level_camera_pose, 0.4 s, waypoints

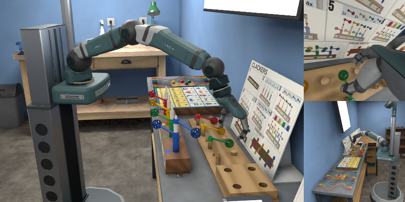R 274 457 1006, -10 97 22, 70 23 -67, 65, tips 15 7 124, 24 86 125, 6 86 125. Base. Camera 541, -1 32 95, 100 2 0
R569614502490597522570523433065t500500500i500500500m500500500 B500500500

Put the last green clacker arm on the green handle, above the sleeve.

R569615502490597522570523433063t500503500i500498500m500498500
